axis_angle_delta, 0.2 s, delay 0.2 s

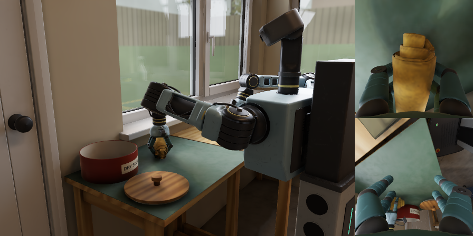R 365 -136 121, 10 36 -93, -96 29 1, 80, tips 18 -48 131, 19 48 131, -19 48 131, -19 -48 131. L 572 103 15, 0 0 -100, 46 89 0, 20, tips 18 21 131, 19 -16 130, -19 -18 130, -19 17 131. Base. Camera -380 834 466, 73 -64 -24, -66 -75 -1

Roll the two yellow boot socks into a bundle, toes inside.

right position: 0.0 0.0 0.0; gripper: 8.1; thumb: 0.0 -0.1 0.0; index: 0.0 0.0 0.0; middle: 0.0 0.0 0.0; ring: 0.0 0.0 0.0
left position: 0.0 0.0 0.0; gripper: 9.8; thumb: 0.0 3.6 0.0; index: 0.0 -4.1 0.1; middle: 0.0 -4.4 -0.1; ring: 0.0 4.2 -0.1
base: 0.0 0.0 0.0
